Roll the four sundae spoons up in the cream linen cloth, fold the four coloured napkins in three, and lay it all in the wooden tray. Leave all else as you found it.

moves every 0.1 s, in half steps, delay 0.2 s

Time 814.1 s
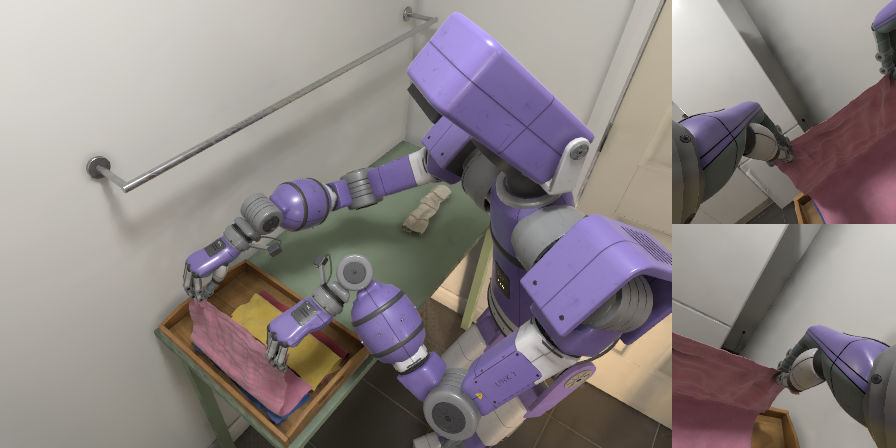C542 R426693407469592477424461448000t514544624i522552626m504550627r487547622e514677477 L469693370466592480571539559000t516458626i523447626m505452626r487453622e549695347

R517520523505496493500 L517522523505500493500
R517522521505498493500 L517522521505500493500e508504507
R516524519505498493500 L516522519507500492500e502500500
R516524519505498493500 L516524517505500493500e502500500
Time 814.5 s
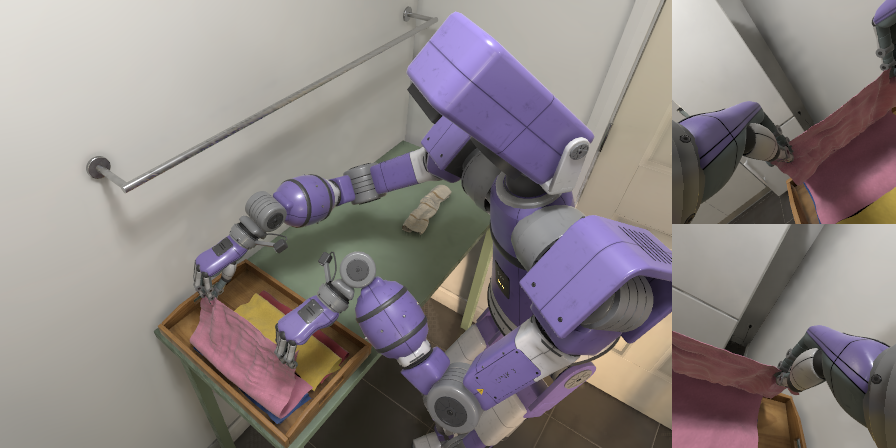C542 R430698411474594479423466445000t514544624i522552626m504550627r487547622e516677481 L473698375471594482572534560000t516458626i523448626m505452626r487453622e552697350

R516526517505498493500 L514524517505500493500e500500500
R514526519505496493500 L516526519505498493500e503502503
R514524517505496495500 L514526517503498493500e506504507
R514526517503498495500 L514526517503500493500e505502503
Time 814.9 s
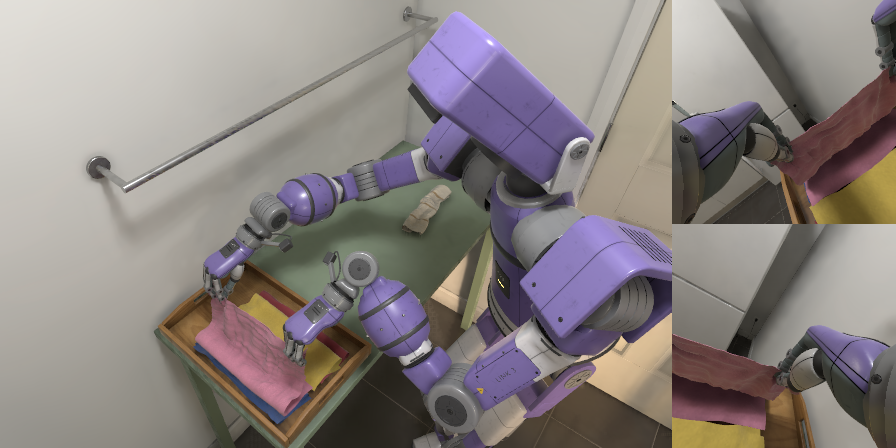C542 R434704415479596482422472443000t514544624i522552626m504550627r487547622e518676485 L477703379476596486573528562000t516458626i523448626m505452626r487453622e552697350

R514528515503498493500 L514526517505500495500e504502501
R511522514503498495500 L511522514505500495500e502502500
R508518510503498495500 L508518510503500495500e500500498
R506512509 L506512507e498500498
